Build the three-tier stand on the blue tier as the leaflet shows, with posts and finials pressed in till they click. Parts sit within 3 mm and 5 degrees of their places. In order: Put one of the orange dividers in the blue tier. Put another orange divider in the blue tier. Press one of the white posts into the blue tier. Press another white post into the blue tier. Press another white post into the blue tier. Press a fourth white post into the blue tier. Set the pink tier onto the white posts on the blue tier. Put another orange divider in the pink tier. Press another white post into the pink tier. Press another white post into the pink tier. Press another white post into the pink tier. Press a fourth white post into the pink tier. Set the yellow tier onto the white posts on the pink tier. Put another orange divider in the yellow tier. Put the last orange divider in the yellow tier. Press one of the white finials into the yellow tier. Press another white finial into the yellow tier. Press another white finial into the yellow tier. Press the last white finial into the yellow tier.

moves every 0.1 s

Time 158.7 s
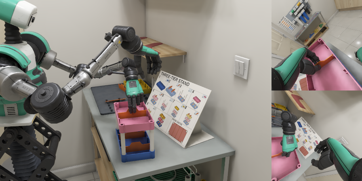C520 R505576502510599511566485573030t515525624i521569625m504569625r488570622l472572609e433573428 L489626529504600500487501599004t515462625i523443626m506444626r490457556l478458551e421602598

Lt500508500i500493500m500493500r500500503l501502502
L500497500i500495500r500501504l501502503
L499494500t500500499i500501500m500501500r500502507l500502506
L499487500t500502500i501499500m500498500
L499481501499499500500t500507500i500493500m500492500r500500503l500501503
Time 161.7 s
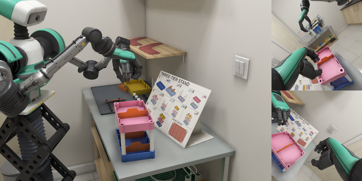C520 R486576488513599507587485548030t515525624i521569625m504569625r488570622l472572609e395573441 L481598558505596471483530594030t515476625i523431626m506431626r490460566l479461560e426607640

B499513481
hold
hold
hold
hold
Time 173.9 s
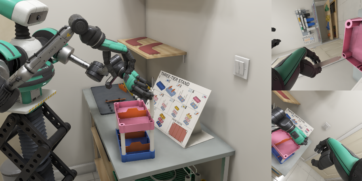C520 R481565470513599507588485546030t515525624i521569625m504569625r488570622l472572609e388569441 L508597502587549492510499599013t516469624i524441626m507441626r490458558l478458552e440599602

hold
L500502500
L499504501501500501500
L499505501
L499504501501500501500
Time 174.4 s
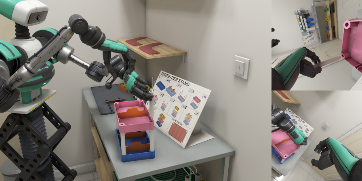C520 R481565470513599507588485546030t515525624i521569625m504569625r488570622l472572609e388569441 L508599502586550492510498599013t516469624i524441626m507441626r490458558l478458552e440600602

L499503500
L499501500500500501500
hold
hold
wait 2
L500500500499500500500
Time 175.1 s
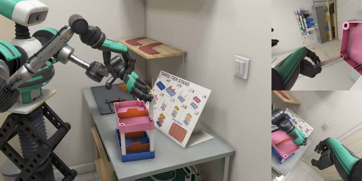C520 R481565470513599507588485546030t515525624i521569625m504569625r488570622l472572609e388569441 L507600502586551492510498599013t516469624i524441626m507441626r490458558l478458552e439600602

L499501500
L499503501499500500500
L499504501
L500505500
L500505500
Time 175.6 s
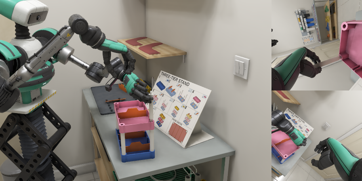C520 R481565470513599507588485546030t515525624i521569625m504569625r488570622l472572609e388569441 L507602502586551491510499599013t516469624i524441626m507441626r490458558l478458552e439601603

L500504500
L500502500
hold
hold
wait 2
L499502500t500495499i500502499m500502499
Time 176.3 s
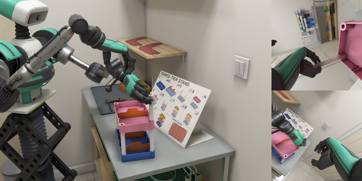C520 R481565470513599507588485546030t515525624i521569625m504569625r488570622l472572609e388569441 L507603502586551491510499599013t516469624i524441626m507441626r490458558l478458552e439602603

L500504500t499500500i500501500m500501500
L500505500t500501500i500499500m500499500
L500504501t500502500i500498500m500498500
Lt500502500i500497500m500497500
L500501501500500501500t500503500i500497500m500497500
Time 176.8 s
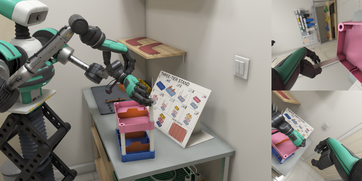C520 R481565470513599507588485546030t515525624i521569625m504569625r488570622l472572609e388569441 L507605502586551491510499599018t515471625i524439626m507438626r490458558l478458552e438602603

L500499500500500506500t500506500i500491500m500492500r500501502l500501502
L501498500501500512500t500504500i500493500r500501504l501503503
L501496500502500516500i500495499r500500504l501502504
L502496500502500518500m499499499r500500504l500500502
L502495500502500519500t500499500l500500502
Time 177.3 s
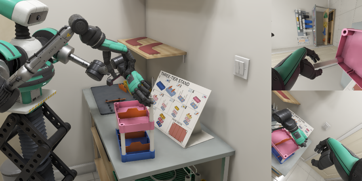C520 R481565470513599507588485546030t515525624i521569625m504569625r488570622l472572609e388569441 L508604502574567493510500599030t515476625i524431625m507431626r490458562l479461556e441597600

L502496500502501520500r500500502l500500502
L502496501502501520500r500500502
L502497501502500520500l500500502
L501497500502500519500r500501501e505474485
L501497499502500519500r500501501
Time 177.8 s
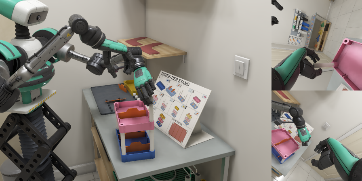C520 R481565470513599507588485546030t515525624i521569625m504569625r488570622l472572609e388569441 L508604502546589495511500599029t515475625i524431625m506431625r490459565l478461559e443586591

L502496500501500516500l501500501e505471489
L501497500501500512500e503476492
L501498501501500506500
L500499500
R499499500
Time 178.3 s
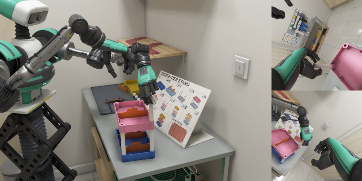C520 R481565470513599507588485546030t515525624i521569625m504569625r488570622l472572609e388569441 L508603503530595497511500599029t515475625i524431625m506431625r490459566l479461559e445576587

hold
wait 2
L500499501
L501499501e501497503
L502499501e502494504
L503498501500499500500e502493504
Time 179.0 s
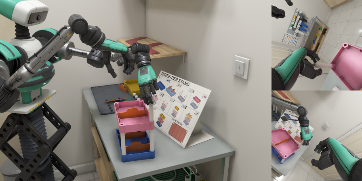C520 R481565470513599507588485546030t515525624i521569625m504569625r488570622l472572609e388569441 L509603503530595497510500599029t515475625i524431625m506431625r490459566l479461559e445575588

L502498501e501496503
Le501497503
L501499501500500499500
hold
L500499500
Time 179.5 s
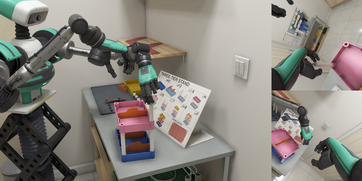C520 R481565470513599507588485546030t515525624i521569625m504569625r488570622l472572609e388569441 L509603503531595497510500600029t515475625i524431625m506431625r490459566l479461559e446574589

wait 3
Lt500494499i500504500m500504500
hold
Lt500495500i500504500m500504500
Lt500497500i500504500m500504500
Lt500498500i500504500m500504500
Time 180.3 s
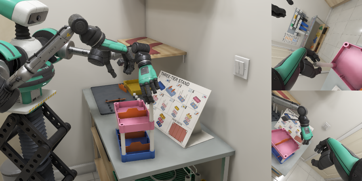C520 R481565470513599507588485546030t515525624i521569625m504569625r488570622l472572609e388569441 L509603503531595497510500600018t515469624i524435625m506436625r490459566l479461559e446574589

Lt500497500i500504500m500504500
Lt500497500i500504500m500504500
Lt500497500i500504500m500504500
Lt499500500i500501500m501500500
Lt500495498i499501499m500501499
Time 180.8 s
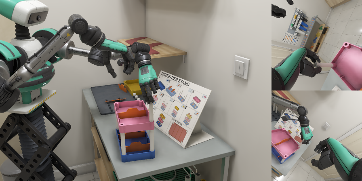C520 R481565470513599507588485546030t515525624i521569625m504569625r488570622l472572609e388569441 L509602503531595497510500600013t515468625i524440626m506440626r490459566l479461559e446574589

Lt501490497i499503499m500503498r500500497l500500498
Lt502487496i499505498m499506497
Li499506498r500500497l501500497
Lt501489497r500500497l501499497
hold
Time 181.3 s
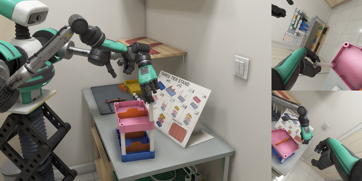C520 R481565470513599507588485546030t515525624i521569625m504569625r488570622l472572609e388569441 L509603503531595497510500600011t515466624i524440625m506440625r490460562l479460556e446574589

Lr500500497l500500498
Lr500500497l500500498
L500500500t501484494i499509497m500508497l500500498
L500501500t501483494r500499497l500499498
L500503500t502482494i498510497m500509497l500499498e500499503
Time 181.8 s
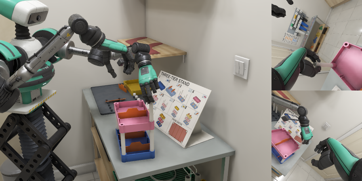C520 R481565470513599507588485546030t515525624i521569625m504569625r488570622l472572609e388569441 L509603503531595497510500600010t515465624i524440625m506441625r490459558l479460553e446574589

L500506500m500509496e501499504
L500508501e501500504
L500511501r500499499l500499499
L501512501
L501513501
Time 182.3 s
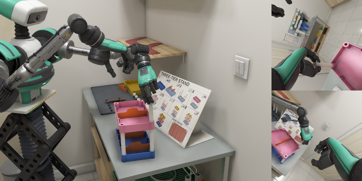C520 R480565470514599507588485546030t515525624i521569625m504569625r488570622l472572609e388569440 L509603503531595496510500600009t514465624i523441625m506441624r490458556l478458551e446573590

L502513501
hold
L502509501
L501503501
L501499501
